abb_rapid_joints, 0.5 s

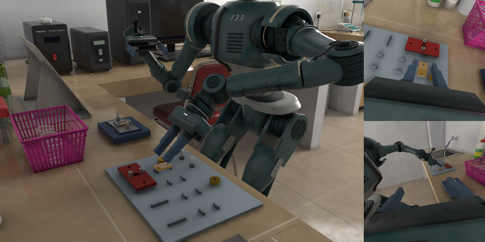R joints 11 28 16 130 -71 89 -36, 338 -153 215, 12 97 -20, 99 -12 3, 110. L joints 82 68 -100 117 -148 51 72, 539 295 53, 75 -1 -66, -1 -100 0, 35. Torso joints 318. Base. Camera 890 946 421, -49 -79 -36, -85 53 -1
T_ROB_R: MoveAbsJ [11.3,27.7,16.2,130.2,-71.3,89.1,-36.3], vmax, fine, tool0;
T_ROB_R: g_MoveTo 110.0;
T_ROB_L: MoveAbsJ [82.0,67.9,-99.8,116.8,-147.8,50.9,72.3], vmax, fine, tool0;
T_ROB_L: g_MoveTo 35.4;
Set_torso [318.0];
Set_base [0.0,0.0,0.0];

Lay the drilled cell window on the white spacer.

T_ROB_L: MoveAbsJ [80.1,66.8,-99.9,115.1,-149.3,49.8,73.2], vmax, fine, tool0;
